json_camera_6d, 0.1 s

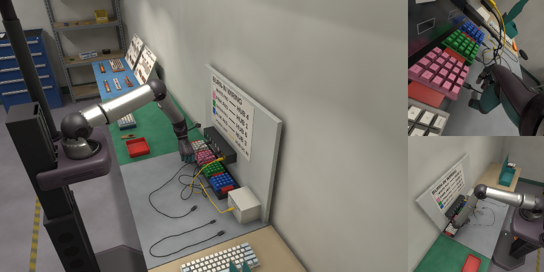R -74 145 1612, 4 84 54, 35 50 -79, 10, tips 18 29 106, 17 65 108, 7 43 74, -10 40 66, -22 39 59. Base. Camera 1838, -2 -84 -54
{"arm": {"position": [-0.074, 0.145, 1.612], "rotation": [0.935, -0.225, 0.272, 0.351, 0.497, -0.794], "gripper": 0.010, "thumb": [0.018, 0.029, 0.106], "index": [0.017, 0.065, 0.108], "middle": [0.007, 0.043, 0.074], "ring": [-0.010, 0.040, 0.066], "little": [-0.022, 0.039, 0.059]}, "base": [0.000, 0.000, 0.000]}

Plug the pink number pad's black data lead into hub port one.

{"arm": {"position": [-0.085, 0.122, 1.579], "rotation": [0.935, -0.225, 0.273, 0.351, 0.497, -0.794], "gripper": 0.010, "thumb": [0.018, 0.029, 0.106], "index": [0.017, 0.065, 0.108], "middle": [0.006, 0.043, 0.074], "ring": [-0.010, 0.040, 0.066], "little": [-0.022, 0.039, 0.060]}, "base": [0.000, 0.000, 0.000]}
